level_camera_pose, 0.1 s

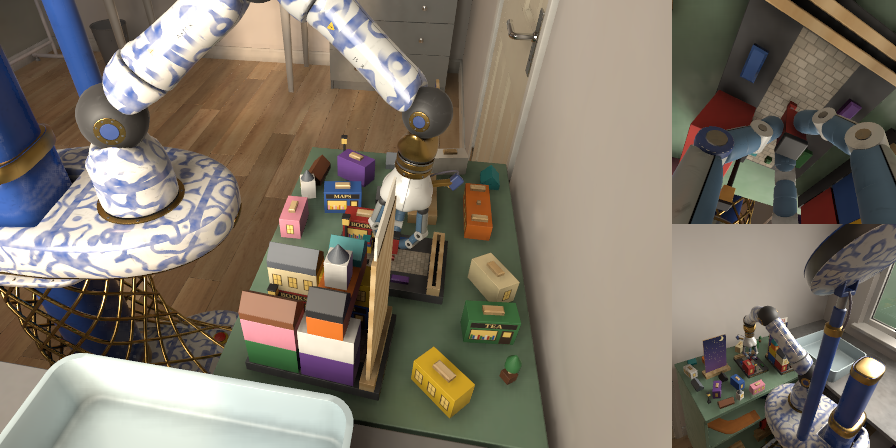R 100 576 644, -12 99 3, -24 0 -97, 14, tips 0 -9 147, 16 8 147, -14 10 147. Base. Camera 649, -1 65 76, 100 1 0
R525644411488599503476500403014t500500500i500500500m500500500 B500500500

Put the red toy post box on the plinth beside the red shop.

R525644411489599503476500403000t500502499i495499498m505498498
